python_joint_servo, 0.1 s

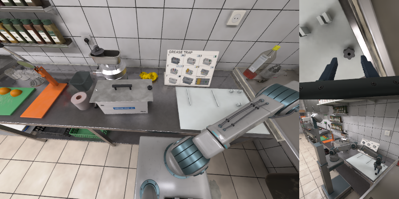R joints 58 62 -14 52 13 67 -48, 361 -620 78, 0 -1 -100, -38 -93 1, 54. Torso joints 527. Base. Head 3 54. Camera -4 154 706, 58 3 -81, 5 -100 0
arm.servo_j([1.019, 1.080, -0.237, 0.905, 0.222, 1.170, -0.832])
arm.gripper.move(0.054)
torso.move(0.527)
base.move(0.000, 0.000, 0.000)
head.move(0.051, 0.948)

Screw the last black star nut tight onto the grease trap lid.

arm.servo_j([1.023, 1.120, -0.234, 0.897, 0.226, 1.146, -0.826])
